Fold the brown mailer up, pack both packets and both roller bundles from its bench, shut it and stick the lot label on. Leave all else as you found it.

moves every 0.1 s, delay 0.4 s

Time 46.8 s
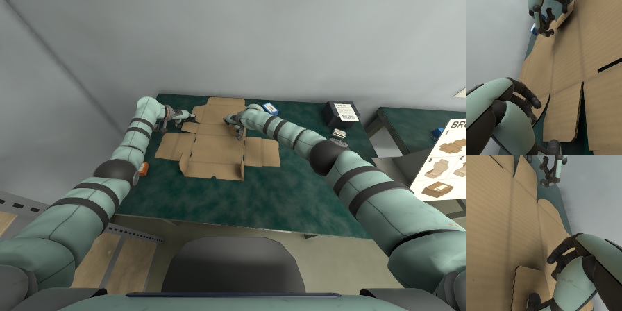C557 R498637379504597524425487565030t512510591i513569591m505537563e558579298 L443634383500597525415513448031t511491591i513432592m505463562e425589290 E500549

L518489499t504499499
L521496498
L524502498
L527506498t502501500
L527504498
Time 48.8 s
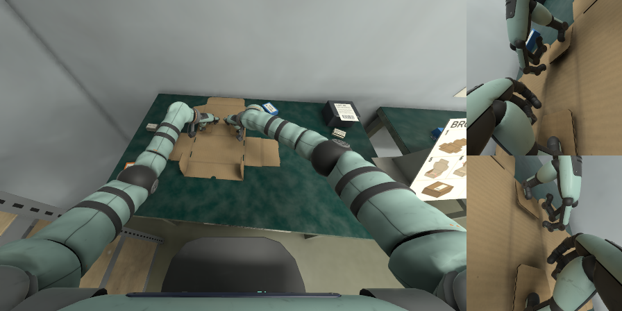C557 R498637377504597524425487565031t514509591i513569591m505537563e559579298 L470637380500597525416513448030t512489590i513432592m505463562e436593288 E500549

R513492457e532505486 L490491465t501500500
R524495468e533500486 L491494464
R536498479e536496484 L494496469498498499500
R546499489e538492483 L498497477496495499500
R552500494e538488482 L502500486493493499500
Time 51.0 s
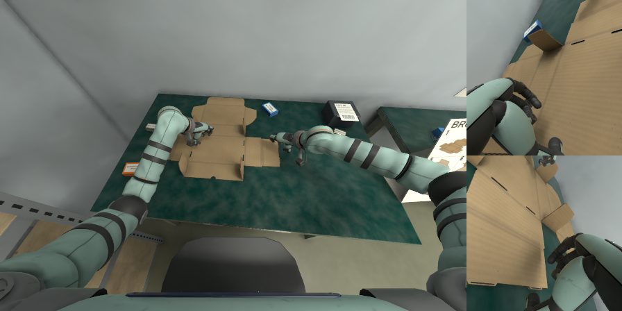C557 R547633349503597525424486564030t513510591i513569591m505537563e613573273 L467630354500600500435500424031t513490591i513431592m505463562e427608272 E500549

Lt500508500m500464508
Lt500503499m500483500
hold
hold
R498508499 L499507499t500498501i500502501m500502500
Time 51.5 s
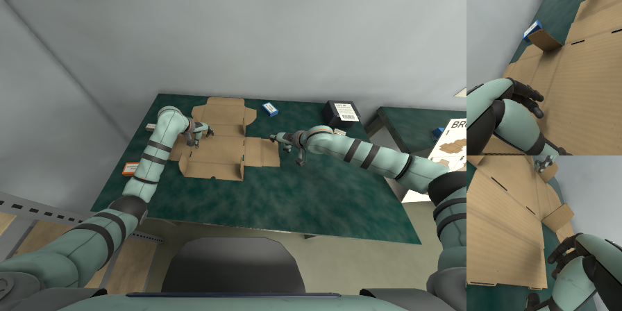C557 R547634349503597525424486564030t513510591i513569591m505537563e613573273 L467630354500600500435500424076t513507604i516411604m503428605e427608272 E500549

R496516499 L499514499
R496514499 L499516499
R496508499 L499513499
R494503499 L499510499
R492501499 L499508499
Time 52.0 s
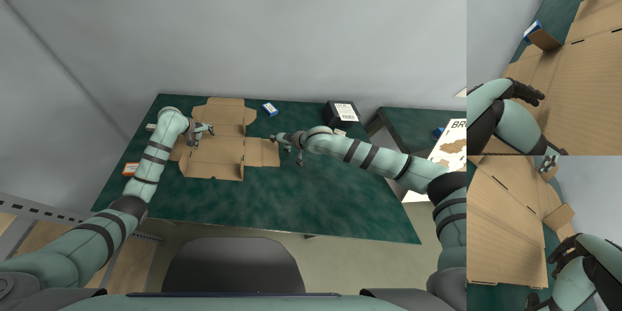C557 R547636349503597525424486564030t513510591i513569591m505537563e612576274 L467632354499600500435500424081t513510603i518412605m503412605e427608271 E500549

R491501500t501500500 L499509499
R491501501 L499509499
Rt501500500 L499509499
R496500502 L499509500m501500501
R497496502
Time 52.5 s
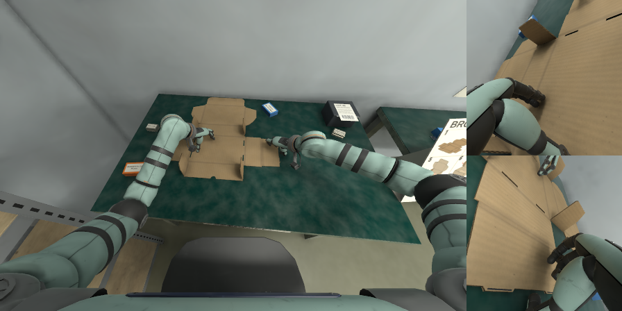C557 R544640349503597525424486564030t512510591i513569591m505537563e610578275 L467637355500600502435501424081t513508604i518413605m503413605e427609271 E500549

R497491501t503502499 Lm502500502
R497487501 Lt501498501
R496484501 Lt500497501
R494481501t503503498 Li499500500m501498502
R493479501 Lt500497501
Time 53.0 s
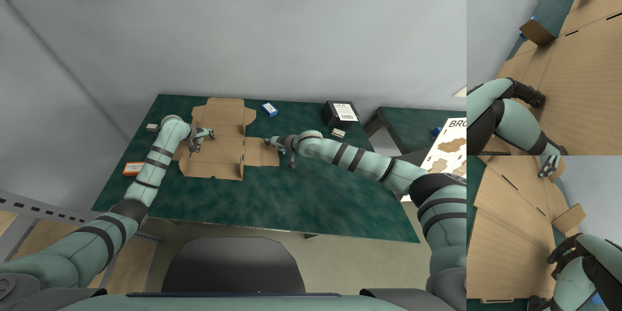C557 R543639350503597525424486564031t511508592i513569591m505537563e609578276 L467637355501600502436502423081t512510604i518413605m503414604e427609271 E500549

R491476501t504503498 Lt500496501m501498502
R488473501
R486472502 Lm502498502
R484472502 Li501500500
R480472502 Lt500496501m501498502
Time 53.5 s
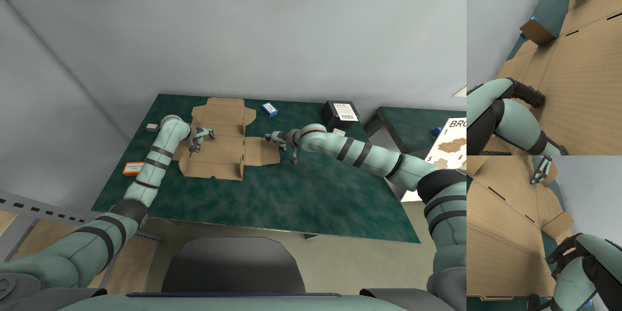C557 R542631350503597525424486564030t512510591i513569591m505537563e610575277 L467637355501600503436503423081t513509604i517413605m503414604e427609271 E500549

R478474502
R476477502t501499499 Lm501498502
R475480502
R474488503t500498500 Lt500496501
R473495503
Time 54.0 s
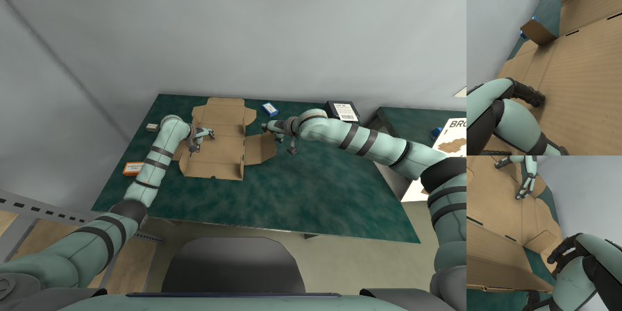C557 R534616351503597525424486564028t514512590i513569591m505537563e608569283 L467637355501600503436503423081t513509604i518414605m504414605e427609271 E500549

R473498503t500498500
R473497502t500498500
R472496503t499499500
R472497503 Lt499496501
R479498502 Lm500498501
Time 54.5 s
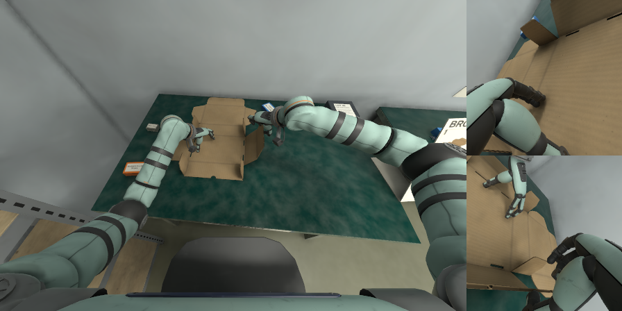C557 R522609352503597525424486564029t514511590i513569591m505537563e601568289 L467637355501600503436503423081t513508604i518414605m504413605e427609271 E500549

R488498501
R495499501 L500510499t499495501
R501500499
R513503489
R525507478
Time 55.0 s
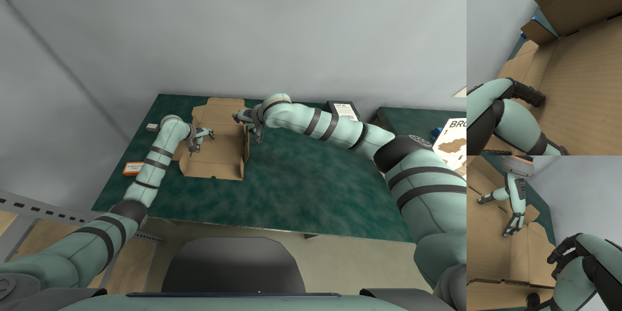C557 R508608353503597525424486564030t513510591i513569591m505537563e591570295 L467637355501600503436503423081t513508604i518414605m504413606e427609271 E500549

R530508474
R529507473500499499500
R522505471501495498500 Lt499495500
R515502470502491496500
R508499470503487495500
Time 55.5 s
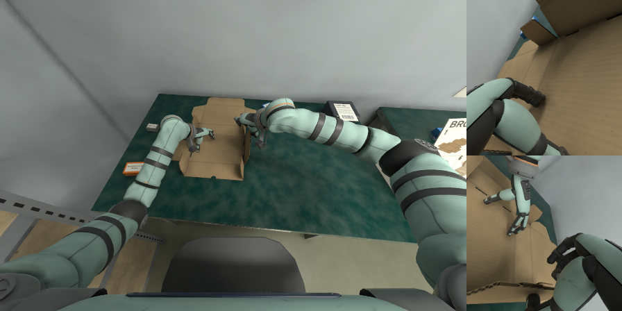C557 R512609347503597525424486564030t513510591i513569591m505537563e596571291 L467637355501600503436503423081t513508604i518414605m504413605e427609271 E500549

R502497470503485494500
R496498474503484494500
R490501478503484494500
R482504484504484493500
R475506490504484493500
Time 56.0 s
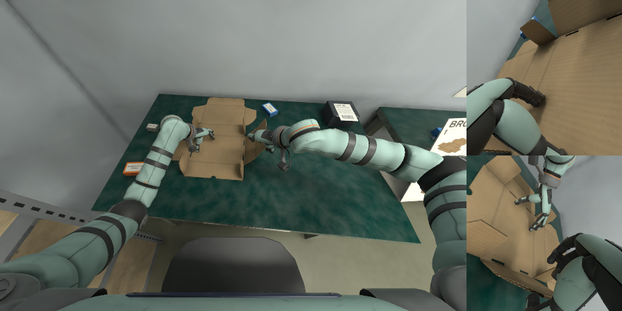C557 R523611332504595530416487553030t513510591i513569591m505537563e609570281 L467637355501600503436503423081t513508603i518414605m503413605e427609271 E500549

R471507494503484494500
R472507495503485495500
R482504498502491497500e486500512 Lt500496500m500499501
R494501500501497499500
hold
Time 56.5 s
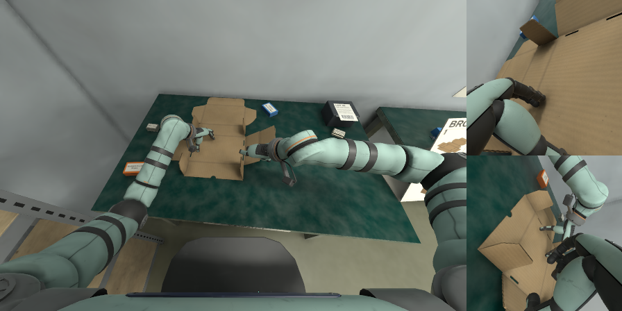C557 R516613321506592538403495525030t513510591i513569591m505537563e607569284 L467637355501600503436502423081t513507604i518414605m503413605e427609271 E500549

hold
hold
Lt500497501
R500500501
R500500502
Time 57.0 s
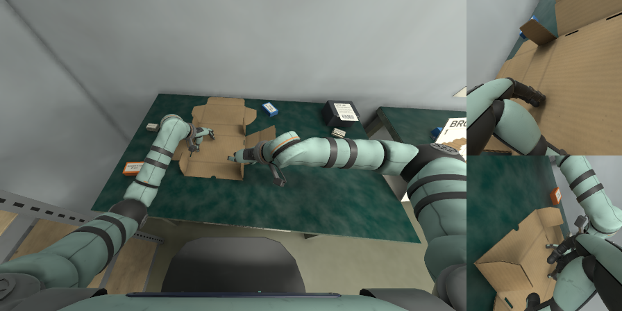C557 R508614319504590542401500511030t513510591i513569591m505537563e601570289 L467637355501600502436502424081t513506603i518414605m503413605e427609271 E500549

R500500502
hold
R500499501
hold
Ri500500501
Rt501498505i500504507m500500507 Lt501497501
Rt501492511i501511512m499508525
Rt501485512i503517511m498531539 Lt501497500
